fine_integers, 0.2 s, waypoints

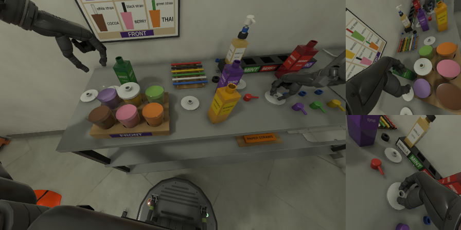R 611 -378 24, 0 0 -100, 87 50 0, 18, tips 15 28 125, 24 61 126, 7 62 126, -10 40 66, -21 39 60. L 458 328 219, 0 0 -100, -77 64 0, 37, tips 15 -20 124, 24 -73 125, 7 -73 125, -10 -40 66, -22 -39 59. Base. Head 10 45. Camera 169 14 427, 54 12 -83, 17 -98 -3
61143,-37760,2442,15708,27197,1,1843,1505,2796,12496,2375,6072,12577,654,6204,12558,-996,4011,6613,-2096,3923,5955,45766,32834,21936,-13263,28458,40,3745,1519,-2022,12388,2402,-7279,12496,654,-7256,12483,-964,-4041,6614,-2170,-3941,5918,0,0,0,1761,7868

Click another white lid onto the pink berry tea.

61149,-37741,2457,15709,27202,6,133,1702,4742,11908,2292,5283,12294,556,5547,12256,-996,4013,6324,-2096,3923,5761,45772,32830,21939,-13214,28514,-38,3861,1527,-2034,12390,2415,-7334,12500,656,-7333,12484,-971,-4048,6537,-2155,-3941,5922,0,-11,-3,1746,7864
